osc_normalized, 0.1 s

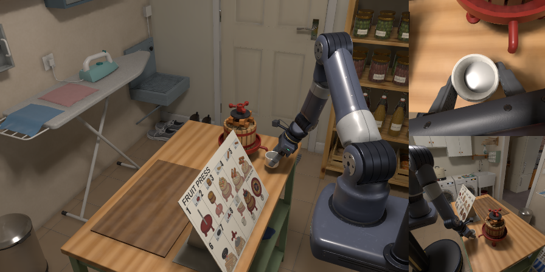R 394 -311 58, 51 11 -85, 22 -98 1, 59. Base. Camera 127 928 942, 36 -77 -52, -91 -40 -3

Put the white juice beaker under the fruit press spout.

[-0.015, -0.090, -0.039, 0.000, 0.000, 0.000, 0.11, 0.000, 0.000, 0.000]
